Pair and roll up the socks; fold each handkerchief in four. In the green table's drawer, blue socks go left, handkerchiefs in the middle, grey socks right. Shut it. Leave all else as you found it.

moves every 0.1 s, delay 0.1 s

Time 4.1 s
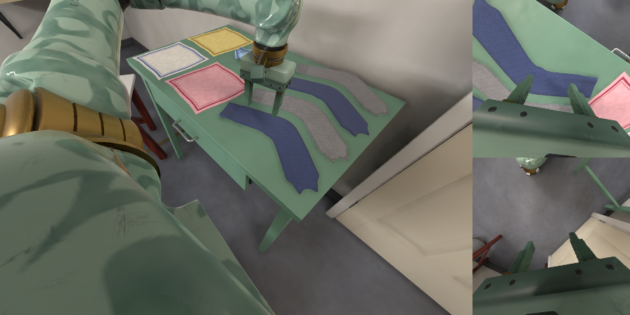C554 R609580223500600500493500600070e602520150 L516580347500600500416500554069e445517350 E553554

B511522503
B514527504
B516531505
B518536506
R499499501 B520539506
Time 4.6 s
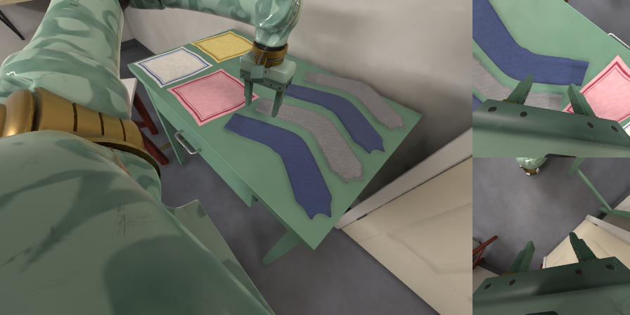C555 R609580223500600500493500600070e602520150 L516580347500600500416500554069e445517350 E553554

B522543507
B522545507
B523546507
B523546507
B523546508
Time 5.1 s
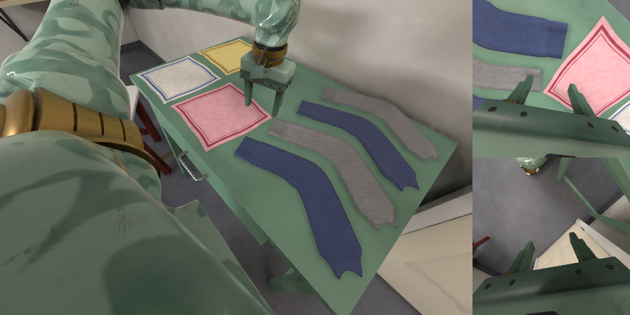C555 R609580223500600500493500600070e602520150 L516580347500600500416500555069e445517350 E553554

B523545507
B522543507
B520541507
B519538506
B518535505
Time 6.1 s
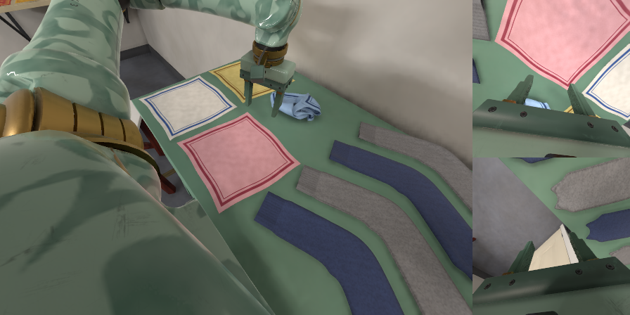C555 R609580222500600500493500600070e602520150 L516580347500600500416500555069e445517350 E553554

L500499499
hold
hold
hold
hold
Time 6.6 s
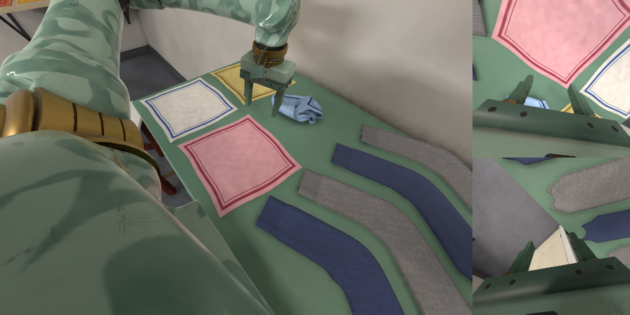C555 R609580223500600500493500600070e602520150 L516580347500600500416500554069e445517350 E553554

E491497
E467488
E434476
E402464
E377455
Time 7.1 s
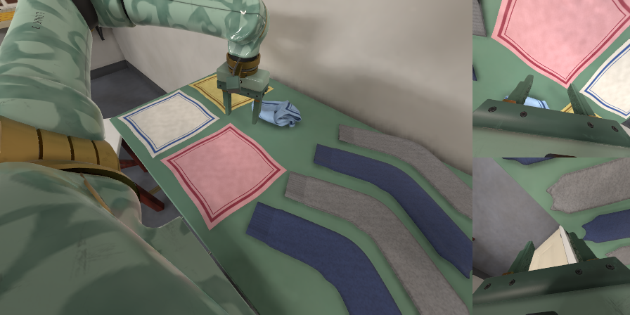C550 R608582246500600500471500596070e618521174 L490582346500600500406500534069e419519334 E540550

E367451
E371452
E391460
E422471
hold
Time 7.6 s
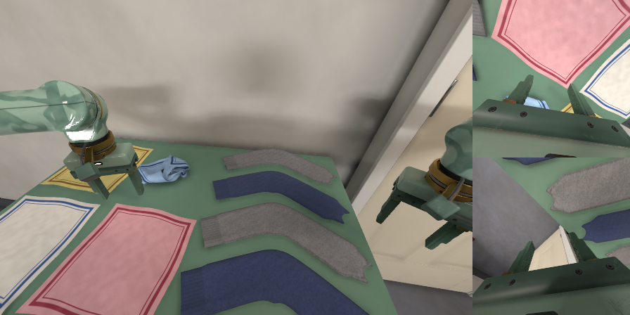C536 R578587305500600500420500560070e628526252 L423587316500600500404500472069e373524264 E504536

hold
hold
hold
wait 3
E500507
E500530
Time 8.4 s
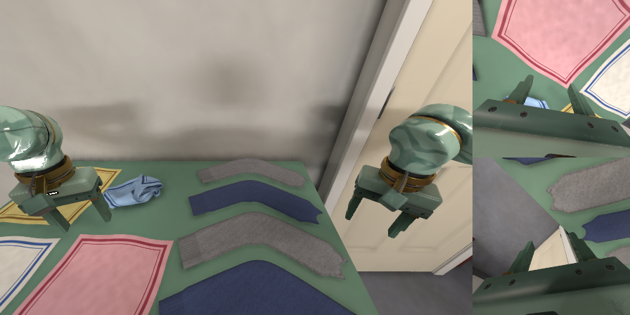C535 R572587310500600500416500555070e626527261 L417587310500600500406500466069e371524256 E500535

E500560
E500583
E500588
E500569
hold
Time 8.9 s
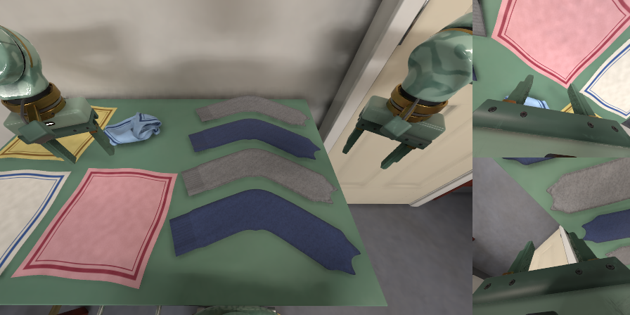C557 R572579314500600500416500555070e626519265 L417579314500600500406500466069e371517260 E500556

hold
hold
hold
hold
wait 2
R497501503 L507501504
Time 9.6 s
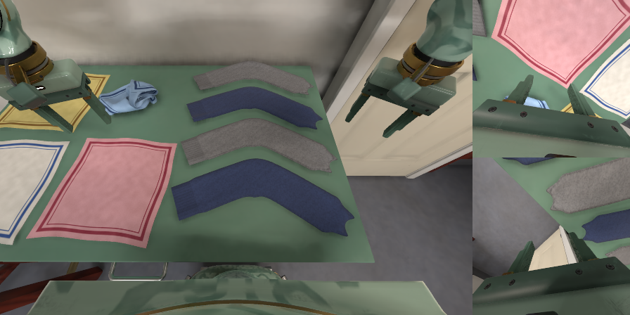C560 R572578315500600500416500555070e626518266 L417578315500600500406500466069e371515260 E500560

R493502506500500500497 L515503509
R489505511 L524505514
R487506514 L530506518500499500496
R486506515 L533506520e525495532
R485506515501500500497 L534506520e526498531
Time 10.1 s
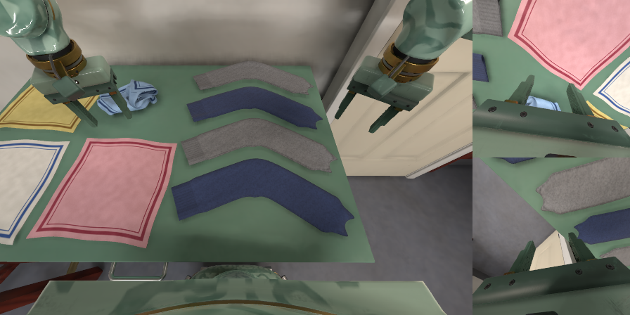C560 R566581321500600499416500555067e620517273 L430581323499600500406499465065e381511273 E500560

R485506515 L534507520e526499529
R485506515 L534506520501500499497
R485506515 L534506520501499499500
R485506515500500500496 L534507520500499499500
R486506514 L533507520e528508522
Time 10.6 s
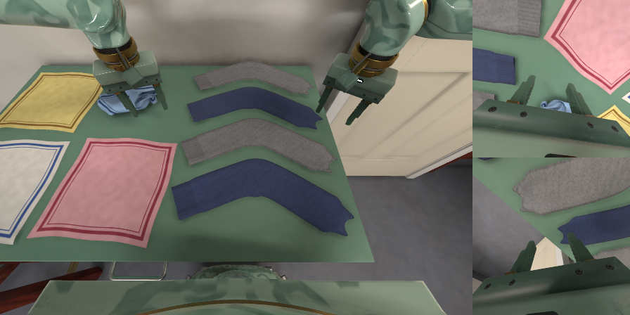C560 R559584329500600500416500555060e614518281 L446584334499600500407499464062e393511286 E500560

R486506514 L533506519501500499496e521531523
R488505512 L527504515e509558519
R489504510 L513503510501499499500e503549511
R490503509 Le500522503
R493502506 L500499500501499500500
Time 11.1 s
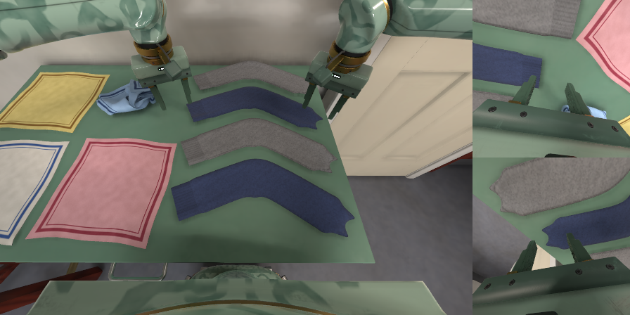C560 R552587335500600499416501555060e607519287 L459587341500600499407500464058e403528296 E500560

hold
hold
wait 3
L500499499
R500499499
R500498499
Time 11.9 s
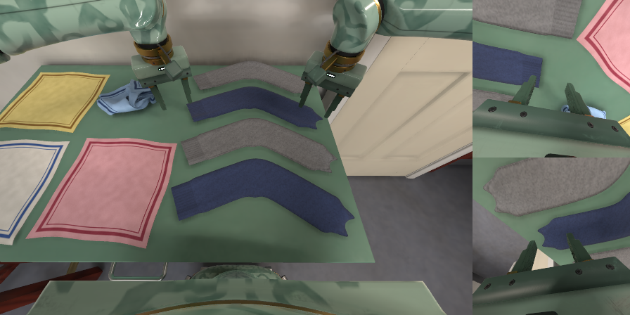C560 R551588337500600500416500555060e605520289 L459587341500600500407500463058e403529296 E500560

hold
hold
L499499499
L494497495
L487494491e488488492
L479491485e483479487
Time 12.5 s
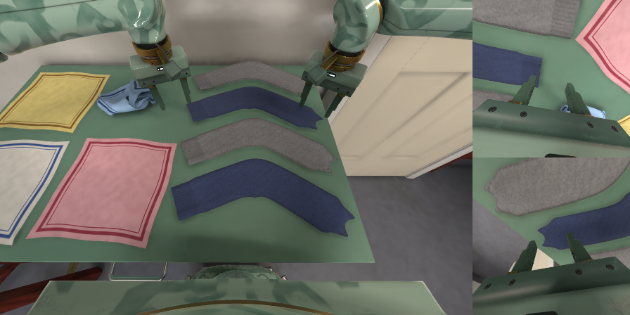C560 R551587337500600500416500555060e605520289 L457586340500600500407500463058e400527294 E500560

L474489481e477477481
L472489479e475477477
L471489479e477481477
L471488480e477490477
L471488480e476497476
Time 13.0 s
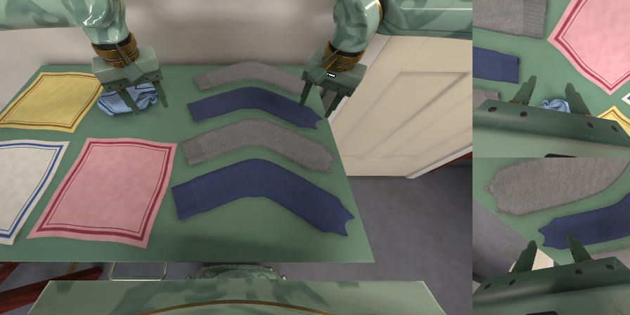C560 R551588337500600500416500555060e605520289 L443581330501600501407501463058e387517282 E500560

L471488479e477499475
L471488479e478499474
L471488479500500501500e479501473
L471489480500500501497e479505472
L470488480
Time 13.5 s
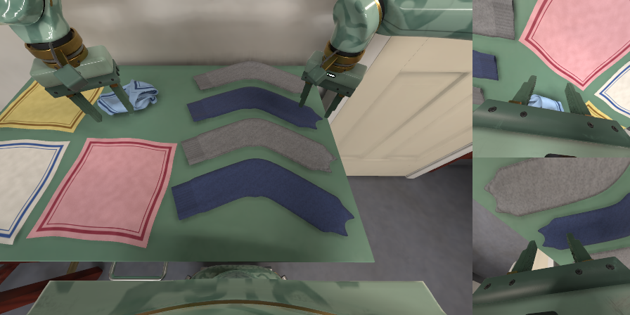C560 R551588337500600500416500555060e605520289 L428575319501600501407501463058e374518267 E500560

L470488479499500501500
L470488479
L471489480
L471488480
L471488480
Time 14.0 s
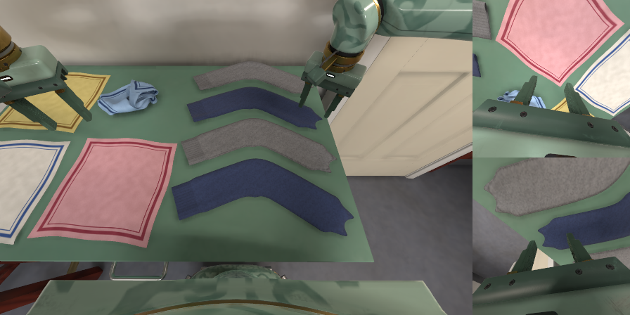C560 R551588337500600500416500555060e605520289 L412569309501600501407501463055e366521251 E500560

L476490483
L483493488
L491497494
L496499498
hold
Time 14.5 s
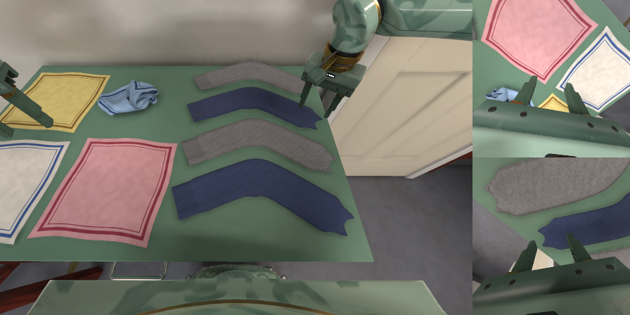C560 R551588337500600500416500555060e605520289 L403566302501600500407501463055e363525243 E500560

hold
L500499499
hold
L499499499
L498500499500499500500
L497500498500498500500
L497500498500497499500
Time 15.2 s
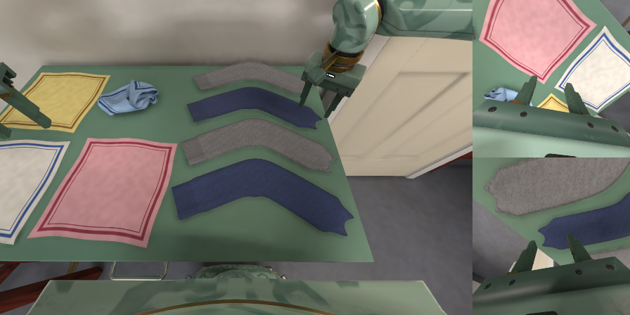C560 R551588337500600500416500555060e605520289 L403566302500600500407500462055e363525243 E500560

L496500498500497499500
L495500497500497499500
L494501497500497499500
Re500500501 L494501497501496498500e498501491
L495502497501496498500e499502491
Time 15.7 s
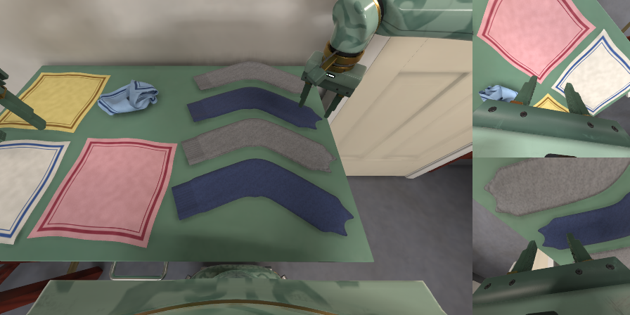C560 R551588337500600500416500555060e605520289 L400567301503600500410502457055e362527240 E500560

L495502496500496497500e499505492
L495504496499495497500e499506492
L496504497500495496500e499506494
L498505497500496496500
L500506498500496495500
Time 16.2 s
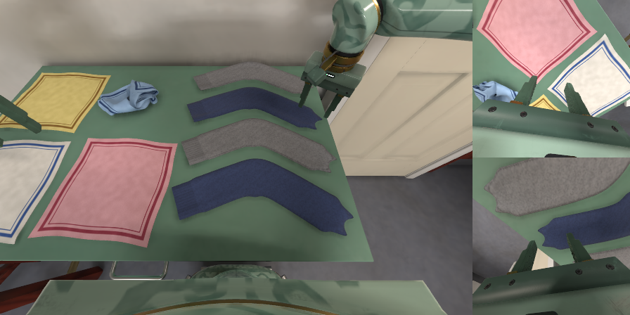C560 R551588337500600500416500555060e604520290 L398569300509600501414508450055e361531236 E500560

L502507499500496495500
L504507500500497494500e499512496
L506507501500498494500e500509498
L508508503500499494500e500504499
L511507503500500494500e500498501
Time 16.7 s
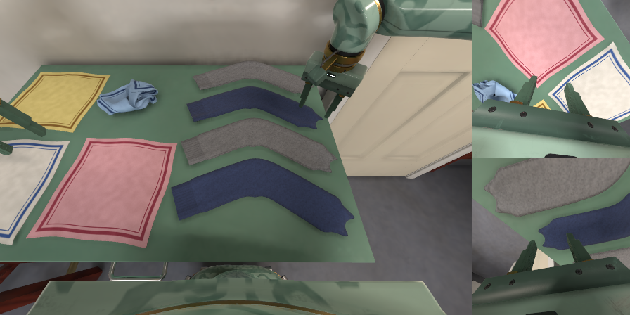C560 R551587336500600500416500555060e605520289 L400572299519598501418517445055e361534234 E500560

L514506504500500493500e500495503
L516506506500501493500
L518505507500502494500
L519504508500503495500
L520502509500504496500
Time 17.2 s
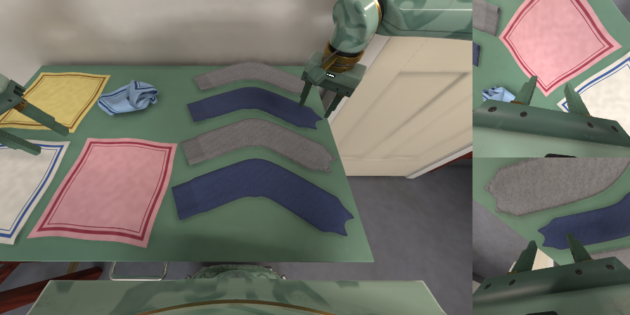C560 R551588337500600500416500555060e605520289 L408576303530595500419525447055e362530238 E500560

L521501509500504497500
L522500508501505498500
L521499508501505499500
L519497508501505500500
L518496508500505501500
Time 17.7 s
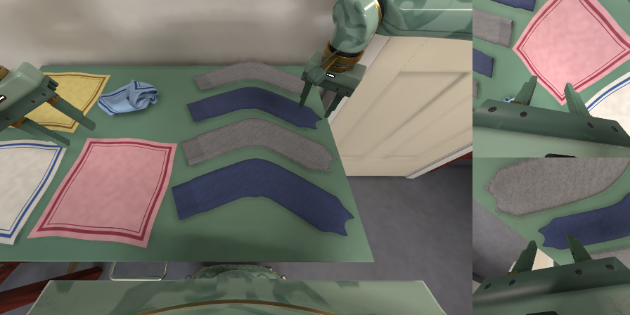C560 R551588337500600500416500555060e605520289 L419577308533594497416528454055e365520248 E500560

L516496507500505502500
L514495506501505503500
L512494506501504504500
L509494506501504505500
L506494505501503505500
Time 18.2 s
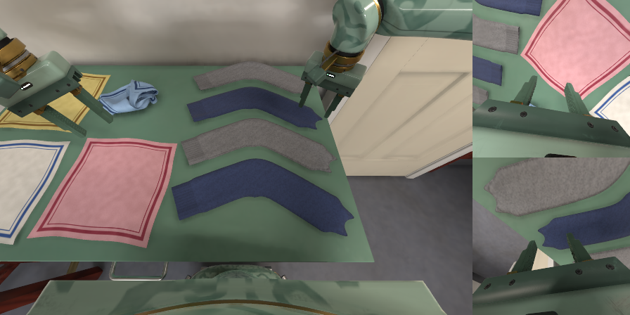C560 R551588337500600500416500555060e605520289 L427574312527596495411523461055e371512257 E500560

L504494504501502506500
L501493504501502506500
L499493504501501506500
L497494504502500506500
L495494503502500507500
